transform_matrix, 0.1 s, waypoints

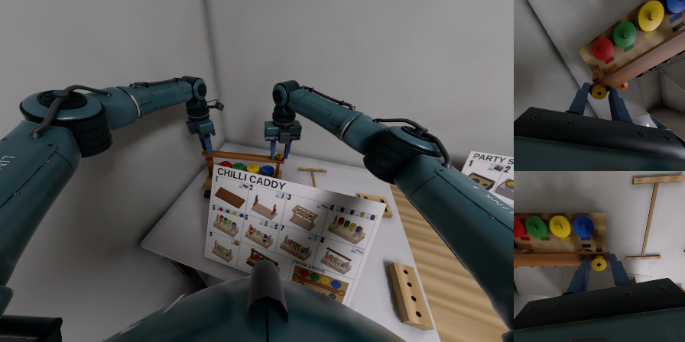R 604 -57 200, 0 0 -100, 11 -99 0, 36. L 635 211 201, 0 0 -100, -80 -61 0, 36. Base. Camera 113 3 567, 74 3 -67, 4 -100 0
right matrix: 0.994 0.112 0.001 0.604 0.112 -0.994 0.005 -0.057 0.002 -0.005 -1.000 0.200; gripper: 0.036
left matrix: 0.605 -0.796 -0.001 0.635 -0.796 -0.605 0.003 0.211 -0.003 -0.001 -1.000 0.201; gripper: 0.036
base: 0.000 0.000 0.000

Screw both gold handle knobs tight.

right matrix: 0.918 0.398 0.000 0.603 0.398 -0.918 0.005 -0.057 0.002 -0.005 -1.000 0.200; gripper: 0.035
left matrix: 0.817 -0.577 -0.002 0.634 -0.577 -0.817 0.002 0.211 -0.003 -0.001 -1.000 0.201
